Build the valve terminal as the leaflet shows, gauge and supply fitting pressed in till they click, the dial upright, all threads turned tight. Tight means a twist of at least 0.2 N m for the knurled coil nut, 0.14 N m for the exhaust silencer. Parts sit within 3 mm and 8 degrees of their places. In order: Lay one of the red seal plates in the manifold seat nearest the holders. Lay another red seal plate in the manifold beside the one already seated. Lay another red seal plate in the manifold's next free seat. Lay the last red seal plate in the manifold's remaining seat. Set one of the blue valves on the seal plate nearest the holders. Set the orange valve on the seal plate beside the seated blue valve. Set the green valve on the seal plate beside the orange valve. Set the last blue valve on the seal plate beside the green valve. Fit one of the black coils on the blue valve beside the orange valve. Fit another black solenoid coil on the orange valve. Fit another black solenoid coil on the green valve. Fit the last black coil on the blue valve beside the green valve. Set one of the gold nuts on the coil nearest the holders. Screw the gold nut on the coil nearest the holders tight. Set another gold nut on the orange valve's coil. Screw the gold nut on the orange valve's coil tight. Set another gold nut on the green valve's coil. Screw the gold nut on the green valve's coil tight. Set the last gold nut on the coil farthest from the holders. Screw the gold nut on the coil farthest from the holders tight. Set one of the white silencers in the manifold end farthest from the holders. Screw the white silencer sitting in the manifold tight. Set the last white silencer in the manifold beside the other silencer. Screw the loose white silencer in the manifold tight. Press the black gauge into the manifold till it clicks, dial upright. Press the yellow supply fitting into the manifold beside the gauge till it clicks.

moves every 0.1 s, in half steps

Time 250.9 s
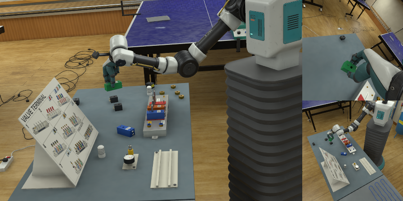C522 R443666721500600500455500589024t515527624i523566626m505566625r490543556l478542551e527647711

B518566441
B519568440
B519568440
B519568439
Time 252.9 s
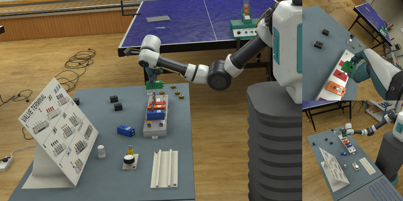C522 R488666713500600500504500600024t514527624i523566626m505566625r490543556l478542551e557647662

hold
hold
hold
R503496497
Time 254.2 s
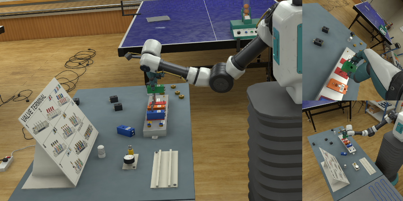C522 R489671711500600500506500600024t514527624i523566626m505566625r490543556l478542551e559649660

hold
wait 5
R501498498500504500500
R501500498500506500500
R501502498
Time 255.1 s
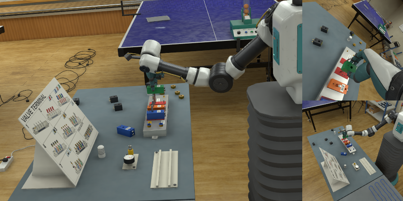C522 R489671711500600500508500600024t514527624i522566626m505566625r490543556l478542551e558649660

R503504497
R503506497
R501504498
R501504498
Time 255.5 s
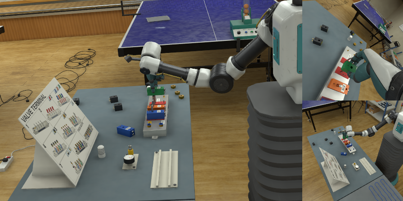C522 R489673711500600500508500600024t514527624i522566626m505566625r490543556l478542551e559649660

R502504499
hold
hold
R503496497
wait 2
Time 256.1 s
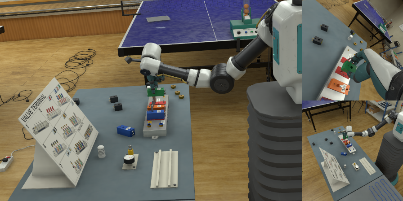C522 R489674711500600500508500600024t514527624i522566626m505566625r490543556l478542551e559649660

R501504498
R501510498
R501508498
Rt505534486
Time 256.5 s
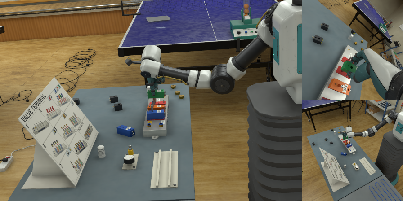C522 R489677711500600500508500600024t514527624i522566626m505566625r490543556l478542551e560650659

hold
hold
hold
R502510499
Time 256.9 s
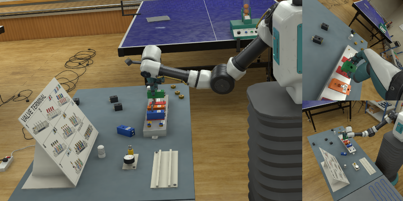C522 R489677711500600500508500600024t515527624i522566626m505566625r490543556l478542551e560650659

R502526499
R503532497
R501530498502498501500
R501526498
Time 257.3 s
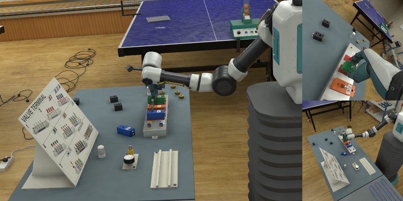C522 R489684711500600501508499600024t515527624i522566626m505566625r490543556l478542551e561652659

R503522497
R501516498
R501512498
R501506498
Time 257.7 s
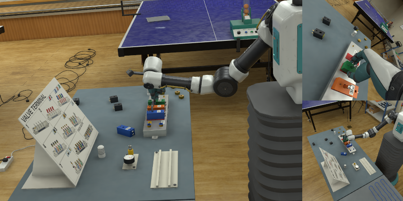C522 R489689711500600501507499600024t515527624i522566626m505566625r490543556l478542551e562653658

R502504499
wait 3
R501496498t501518495i499490497m500492497
Rt500501500i500500501m500499500
Rt500498500i500502500m500502500
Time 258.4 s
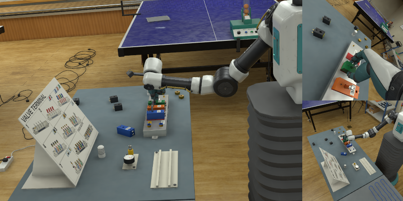C522 R489689712500600501507499600026t515525625i523567626m505567626r490543556l478542551e562653658

Rt500496500i500504500m500504500
Rt500493499i500508499m500508499r500499502l500499501
Rr500498506l501497503
Rt500497500i501504500m501504500r500499505l500499504
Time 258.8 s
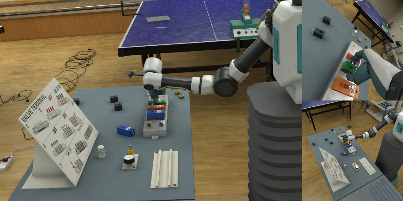C522 R489690711500600501507499600040t515519624i523574625m505574625r490541559l478540553e562653658

Rr500499503l500499503
R502490499t500501501r500500502l501500505
R502476499i500499500m500499500r500500502
R501454498r500500502l501500504
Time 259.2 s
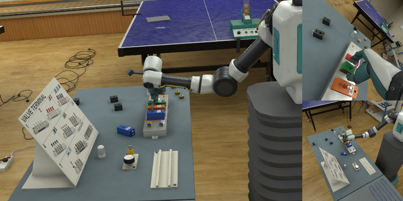C522 R489687712500600501507499600040t515519625i523574626m506574625r490541563l479539558e562652658

R503430497r500500502l500500502
R503420487500490500500r500500502
R501426467499472498500r500500502
R501448444499452498500
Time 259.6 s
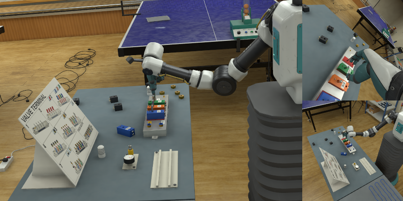C522 R488672707500600500493500600039t515519625i523574626m506574625r490541565l479539559e561652659

R501476425500436500500r500500501
R499492418500428500500
R498496416500428500500
R498498416500428500500
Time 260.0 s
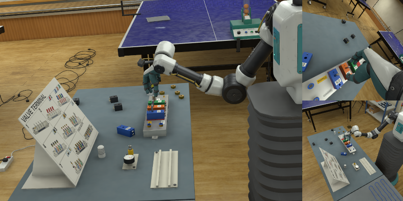C522 R488670689500600500444500583039t515519625i523574626m506574625r490541566l479539559e569659653

R498498416500428500500
R500496421500432500500
R500496430501438502500
R499498444500452500500
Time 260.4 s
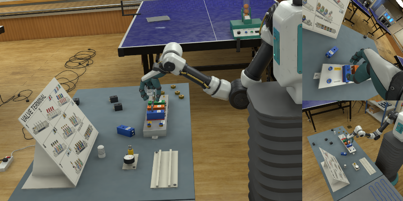C522 R487670674500600501412499547039t515519625i523574626m506574625r490541566l479539559e575663649

R500498463500468500500
R501496479498482501500
hold
R501496498
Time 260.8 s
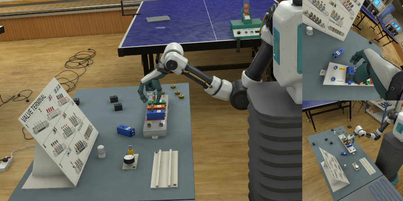C522 R487670670500600500407500536039t515519625i523574626m506574625r490541566l479539559e575664648

hold
hold
B502497500
B509490499
B518479498
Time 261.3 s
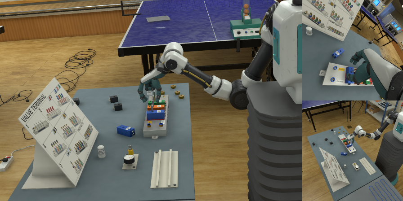C522 R486670671499600500407499537039t515519625i523574626m506574625r490541566l479539559e574664650

B527468497
B534461497
B538457497
B538456496
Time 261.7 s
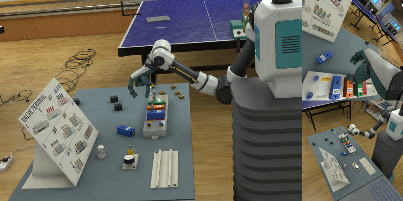C522 R473670690500600500407500538039t515519625i523574626m506574625r490541566l479539559e561663667

B535458496
B531464497
B524472498
B515482498
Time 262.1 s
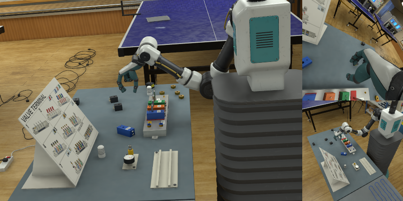C522 R462671707500600499408500539039t515519625i523574626m506574625r490541566l479539559e549664683

hold
hold
hold
hold
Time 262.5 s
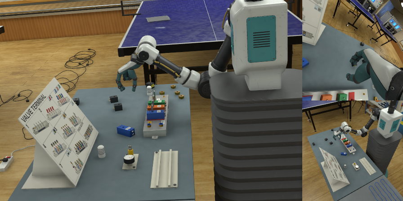C522 R461670709500600500408500539039t515519625i523574626m506574625r490541566l479539559e548664685

hold
hold
hold
hold
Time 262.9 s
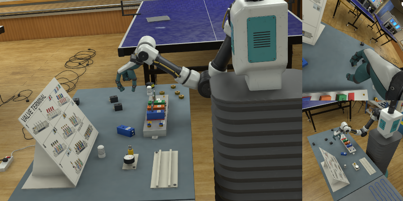C522 R460671710500600500408500539039t515519625i523574626m506574625r490541566l479539559e548663686

hold
hold
R500500485500490500500t500498500i500503500m500503500
R499506471500476500500
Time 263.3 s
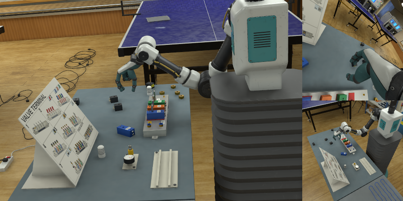C522 R460670710500600500408500538039t515519625i523574626m506574625r490541566l479539559e548664685

R497512449500458500500
R495518429500442500500
R494522417501432502500
R494522415501428502500
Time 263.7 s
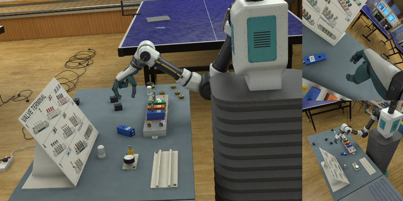C522 R458675696500600500400500497044t514518625i523577626m506577625r490541566l479539559e549665681

R493524413500426500500
R493524413500426500500
R493524413500426500500
R492526417500428500500
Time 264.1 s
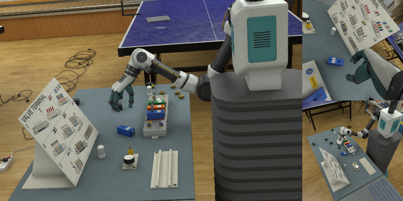C522 R456681677500600500416500445044t514518625i523577626m506577625r490541566l479539559e545663675

R495530437500446500500
R499534459500466500500
R501526479501482502500
R500514494
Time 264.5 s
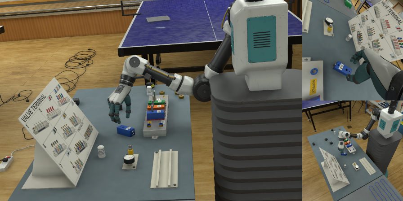C522 R455688667500600500436500423044t514518625i523577626m506577625r490541566l479539559e542662671

R502504499
hold
hold
hold
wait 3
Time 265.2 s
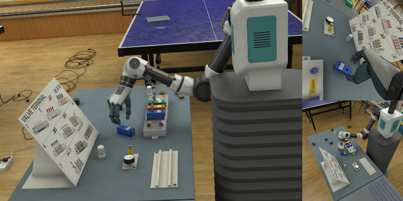C522 R455689668500600500436500423044t514518625i523577626m506577625r490541566l479539559e542662671

R501502498
R501510498499500498500
R501522498
R501530498
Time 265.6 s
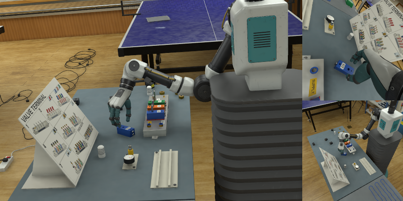C522 R455693667501600500437500423044t514518625i523577626m506577625r490541566l479539559e542662671

R503532497
R501526498
R502516499
R502508499
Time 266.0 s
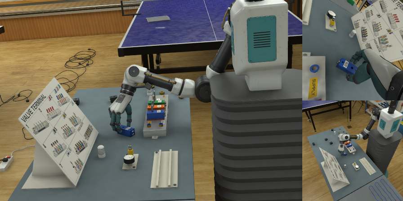C522 R455698668501600500437500423044t514518625i523577626m506577625r490541566l479539559e543663671

R501502498
hold
hold
hold
Rt501513500i500487500m500488500
